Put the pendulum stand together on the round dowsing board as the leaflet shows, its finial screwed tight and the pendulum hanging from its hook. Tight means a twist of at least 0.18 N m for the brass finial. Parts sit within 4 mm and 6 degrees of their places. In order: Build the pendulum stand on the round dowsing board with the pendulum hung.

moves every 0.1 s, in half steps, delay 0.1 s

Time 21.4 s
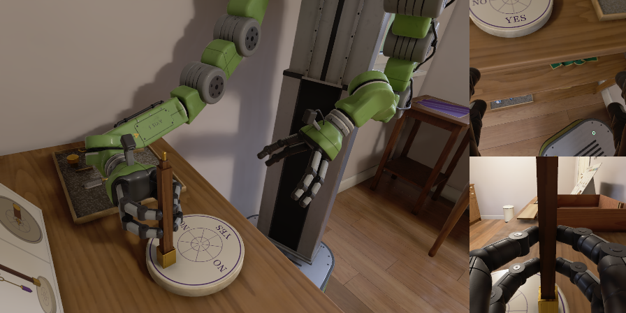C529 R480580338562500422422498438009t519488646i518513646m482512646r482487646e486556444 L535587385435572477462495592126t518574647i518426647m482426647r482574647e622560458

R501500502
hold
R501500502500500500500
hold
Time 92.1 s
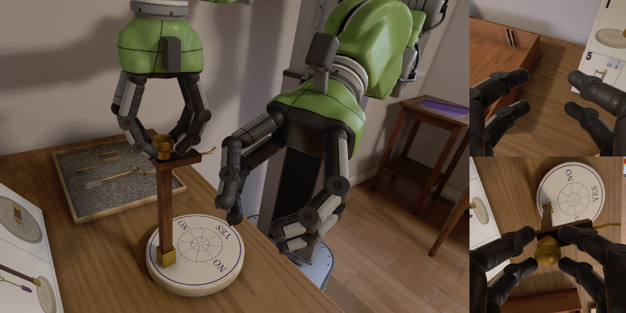C529 R480546337500600500580500560021t518481647i518518647m482519646r482481647e499495412 L508543299451554431418500558036t518526646i518474647m482474647r482526647e581529404

R501498504500390500500
R501498504500390500500
R501498504499394498500t500503500i500497500m500498500r500503500
R501498504499412498500t500505500i500495500m500496500r500505500
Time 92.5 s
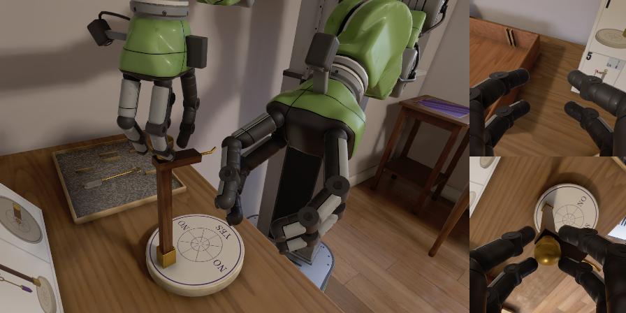C529 R480546337500600500511500599021t518481647i518518647m482519646r482481647e499496412 L508543299451554431418500558036t518526646i518474647m482474647r482526647e581529404

R498498504500436500500t500505500m500495500r500505500
R498498504498464501500t500505500i500495500m500495500r500505500
R501498504498484501500t500505500i500495500m500495500r500505500
Rt500505500i500495500m500495500r500505500
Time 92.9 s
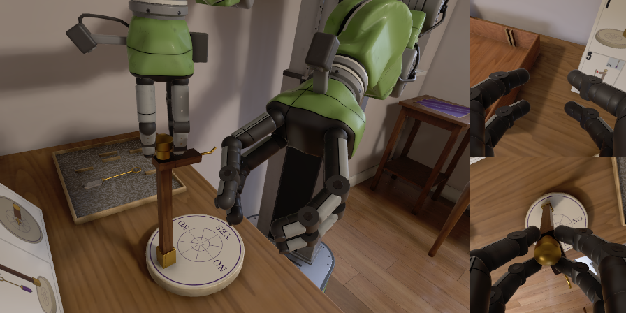C529 R480546337500600500471500596009t518488647i518513647m482513646r482487647e499497412 L508543299451554431418500558036t518526646i518474647m482474647r482526647e581529404

Rt500505500i500495500m500495500r500506500
Rt500505500i500495500m500495500r500506500
R500498503500504500500t500501500i500495500m500498500r500506500
R500498503500522500500t500510495i500486493m500486493r500514493
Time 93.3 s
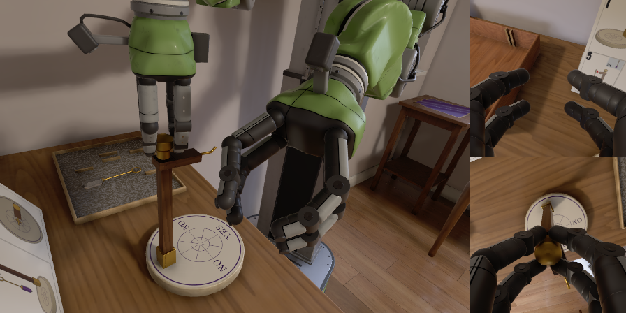C529 R480546337499600500470500595000t518493647i518508647m482509647r482492647e499497412 L508543299451554431418500558036t518526646i518474647m482474647r482526647e581529404

R500498506500548500500t500522488i500470482m500470483r500529482
R501498504500576500500t500528482i500462472m500462473r500537471
R501498504500598500500i500464474m500464475r500536474e497498497 Le497498497
R501496504500608500500
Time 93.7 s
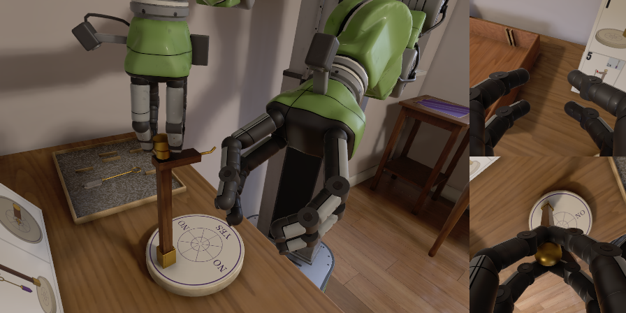C529 R480546337499600500512500599000t519496646i518505646m482505645r482496646e499497412 L508543299451554431418500558036t518526646i518474647m482474647r482526647e581529404

R501496504500610500500t499525484
R500496503500610500500
R500496503500610500500
R501498504498610501500
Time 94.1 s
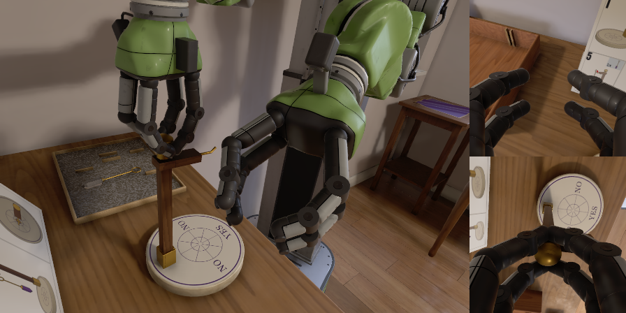C529 R480546337500600501580500560000t519496645i518505646m482505645r482496646e499495411 L508543299451554431418500558036t518526646i518474647m482474647r482526647e581529404

R500498506498610501500
R501496504500610500500
R501498504500610500500
R500498503500612500500
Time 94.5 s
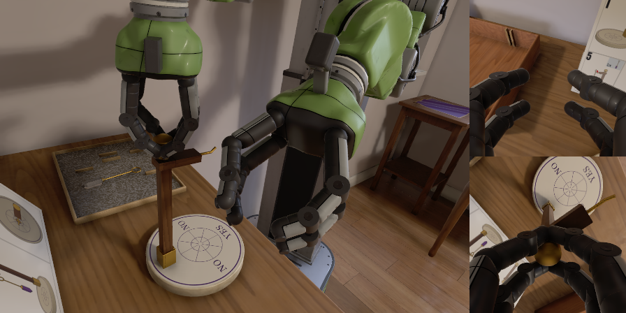C529 R480546337500600501599501483000t519496645i518505646m482505645r482496646e499492412 L508543300451554431418500558036t518526646i518474647m482474647r482526647e581529404

R500496503499610498500
R501496504499610498500
R500498506500610500500
R500498506500610500500
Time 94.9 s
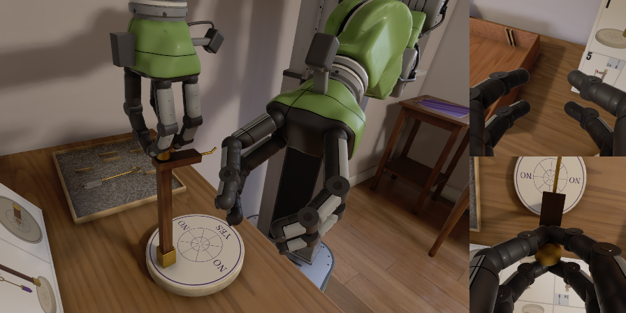C529 R480546337500600500556500417000t519496645i518505646m482505645r482496646e499489412 L508543299451554431418500558036t518526646i518474647m482474647r482526647e581529404

R501498504500610500500
R501498504500610500500
R500498503500610500500
R500498503500610500500
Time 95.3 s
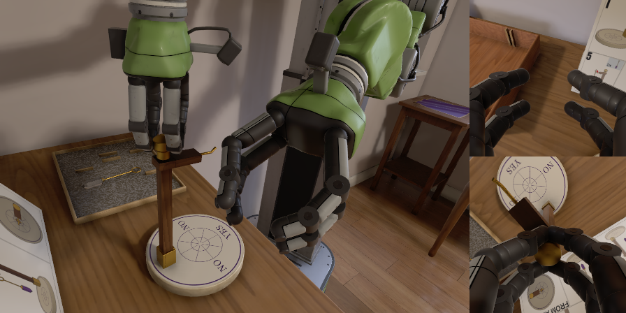C529 R480546337501600500478501402000t519496645i518505646m482505645r482496646e499485412 L508543299451554431418500558036t518526646i518474647m482474647r482526647e581529404

R500496503500610500500
R501498504500610500500
R501498504498610501500
R501498504498610501500
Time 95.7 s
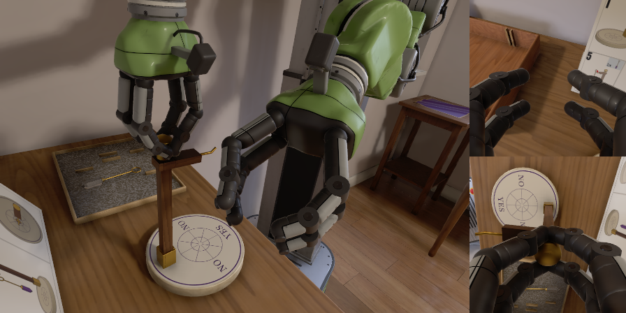C529 R480546337501600500414501449000t519496645i518505646m482505645r482496646e499480413 L508543299451554431418500558036t518526646i518474647m482474647r482526647e581529404

R501498504500610500500
R501498504500610500500
R500498506500606500500
R500498503500588500500
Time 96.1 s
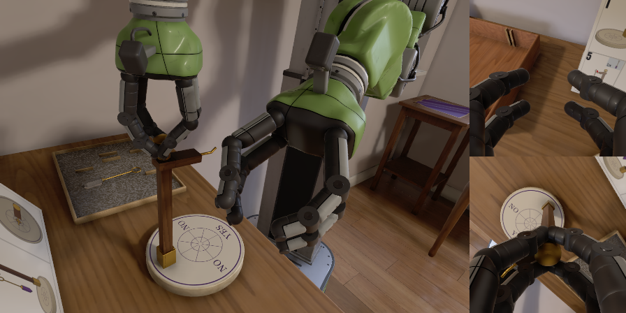C529 R480546337500600500404500526000t519496645i518505646m482505645r482496646e499477413 L508543299451554431418500558036t518526646i518474647m482474647r482526647e581529404

R500498503500564500500m500466476r500535474
R501498504500538500500t500516490i500474483m500475484r500525483
R501498504500516500500t500499497i500495495m500496496r500504495
Rt500487501i500511500m500511501r500488500
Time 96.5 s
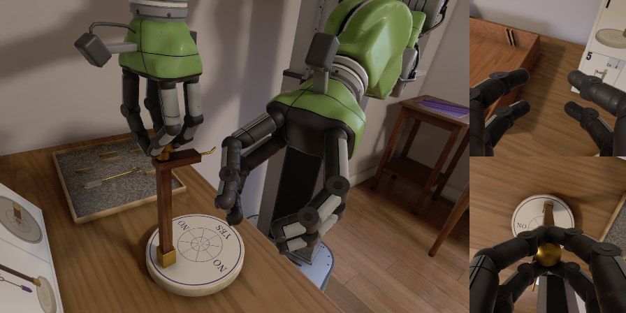C529 R480546337500600500422500563000t519495645i518505646m482505645r482495646e499477413 L508543299451554431418500558036t518526646i518474647m482474647r482526647e581529404

Rt499487501i500513501m500513501r500487501
Ri500514502m500512502r500487502
hold
R500498506500496500500i500503501r500497501e499506498
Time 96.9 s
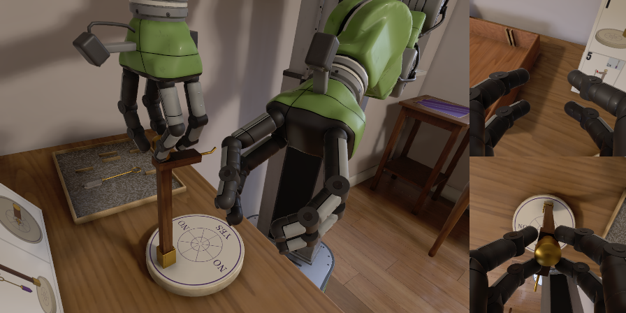C529 R480546337500600500422500563020t518482646i518518646m482517646r482482646e499477413 L508543299451554431418500558036t518526646i518474647m482474647r482526647e581529404

R500498506500478500500e499524498 Le497502497
R501498504500454500500i500499500r500501500
R501498504500426500500r500501500
R500498503500402500500
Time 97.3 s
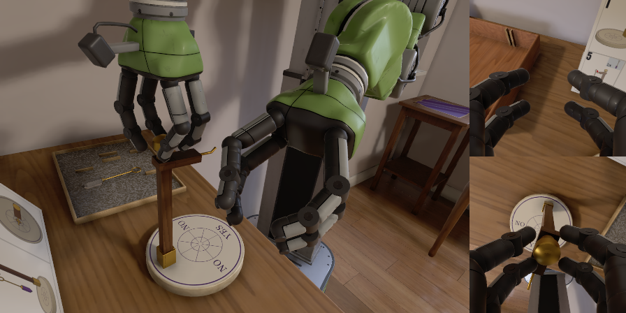C529 R480546337500600500410500543022t518481646i518519647m482519646r482481647e499481413 L508543299451554431418500558036t518526646i518474647m482474647r482526647e581530404

R501498504500392500500
R501498504499390498500
R501500504500390500500
R498498504500390500500
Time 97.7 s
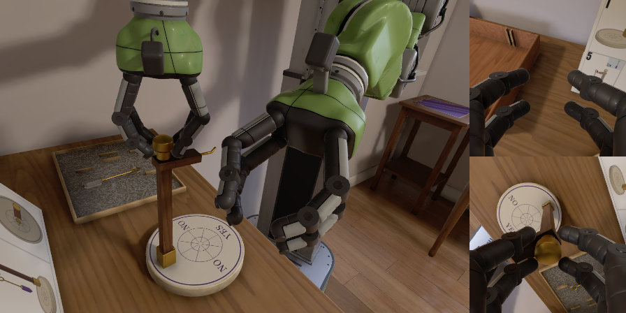C529 R480546337500600500406500466021t518481646i518519646m482519646r482481647e499484413 L508543299451554431418500558036t518526646i518474647m482474647r482526647e581530404

R500498503500390500500
R501498504500390500500
R501498504500390500500
R501498504500390500500
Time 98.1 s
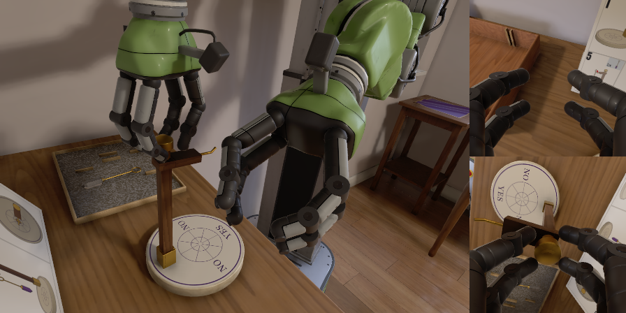C529 R480546337500600500460500408021t518481646i518519646m482519646r482481647e499487413 L508543299451554431418500558036t518526646i518474647m482474647r482526647e581530404

R501498504500390500500
R501498504500392500500
R500498503500390500500
R500498503500390500500
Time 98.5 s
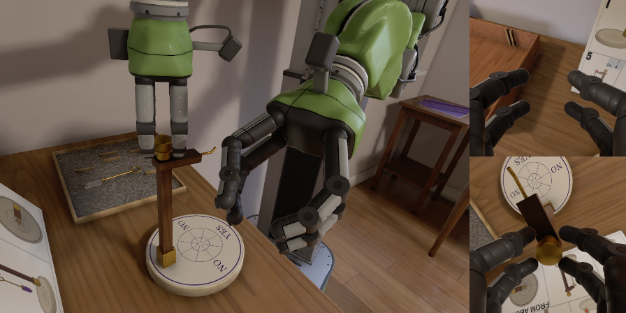C529 R480546337500600500538500408021t518481646i518519646m482519646r482481647e499490412 L508543299451554431418500558036t518526646i518474647m482474647r482526647e581530404

R501498504500390500500
R501498504500390500500
R501498504500390500500
R501498504500390500500
